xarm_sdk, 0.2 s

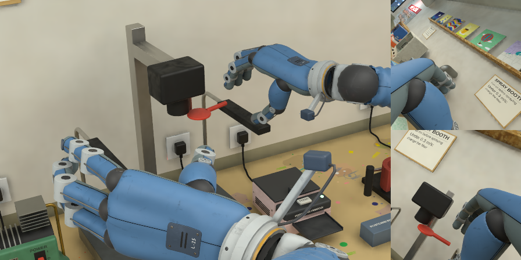R 631 -698 1405, 59 -30 -75, 67 -34 66, 80, tips 26 22 198, 37 127 200, 7 128 200, -22 129 194. L 585 -44 1616, 57 -81 -10, -81 -55 -18, 154, tips 26 17 196, 37 -167 199, 7 -168 200, -22 -169 194. Camera 243 594 2029, 33 -82 -46, -93 -35 -4
right.set_servo_cartesian([631.1, -697.8, 1404.6, 138.8, 0.1, 63.0])
right.set_gripper_position(442)
right.move_thumb(26.5, 21.8, 197.9)
right.move_index(36.9, 127.4, 199.7)
right.move_middle(7.2, 127.7, 199.6)
right.move_ring(-21.9, 129.0, 193.7)
left.set_servo_cartesian([585.2, -43.9, 1615.7, -119.7, -77.8, -115.7])
left.set_gripper_position(850)
left.move_thumb(26.4, 17.3, 196.4)
left.move_index(37.1, -167.0, 198.5)
left.move_middle(7.0, -167.6, 199.6)
left.move_ring(-22.1, -168.6, 193.7)

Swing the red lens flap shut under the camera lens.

right.set_servo_cartesian([631.6, -697.1, 1403.3, 138.9, -1.0, 62.5])
right.set_gripper_position(440)
right.move_thumb(26.6, 22.4, 198.1)
right.move_index(36.8, 127.6, 199.7)
right.move_ring(-21.9, 129.1, 193.7)
left.set_servo_cartesian([585.0, -44.0, 1615.8, -119.4, -77.8, -116.0])
